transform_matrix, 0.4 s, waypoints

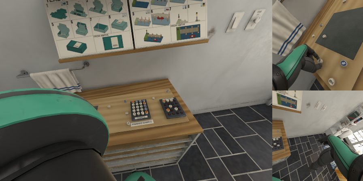R 482 -72 1281, 0 0 -100, 100 0 0, 96, tips 15 -12 123, 21 106 124, 4 106 125, -13 107 122, -28 104 102. L -82 751 793, 0 1 -100, -94 -34 0, 5, tips 15 -32 124, 16 -61 125, 6 -44 71, -10 -40 63, -21 -40 57. Base. Head 43 34. Camera 129 60 1284, 51 56 -65, 67 -73 -10
right matrix: 0.000 1.000 0.001 0.482 1.000 0.000 0.000 -0.072 0.000 0.001 -1.000 1.281; gripper: 0.096; thumb: 0.015 -0.012 0.123; index: 0.021 0.106 0.124; middle: 0.004 0.106 0.125; ring: -0.013 0.107 0.122; little: -0.028 0.104 0.102
left matrix: 0.343 -0.939 -0.004 -0.082 -0.939 -0.343 0.009 0.751 -0.010 0.001 -1.000 0.793; gripper: 0.005; thumb: 0.015 -0.032 0.124; index: 0.016 -0.061 0.125; middle: 0.006 -0.044 0.071; ring: -0.010 -0.040 0.063; little: -0.021 -0.040 0.057
base: 0.000 0.000 0.000
head: 0.750 0.601

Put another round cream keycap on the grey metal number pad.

left matrix: 0.483 -0.876 0.004 0.039 -0.876 -0.483 0.007 0.718 -0.004 -0.007 -1.000 0.824; gripper: 0.000; thumb: 0.016 -0.038 0.123; index: 0.016 -0.055 0.124; middle: 0.006 -0.044 0.067; ring: -0.010 -0.041 0.060; little: -0.021 -0.040 0.054
